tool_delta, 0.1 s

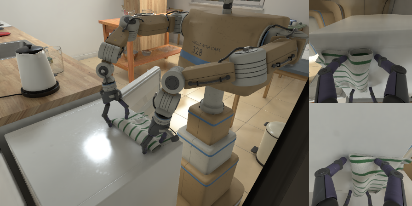R -156 542 764, 19 97 -18, 72 -1 70, 71, tips 0 -44 146, 0 43 147. L 5 542 599, -18 97 18, -72 0 -70, 69, tips 0 43 146, 0 -43 147. Base. Camera 1409, 1 51 86, 100 -2 0

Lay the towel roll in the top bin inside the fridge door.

R500501501500500500499i500500500 L499500501500500500501t500500500i500500500
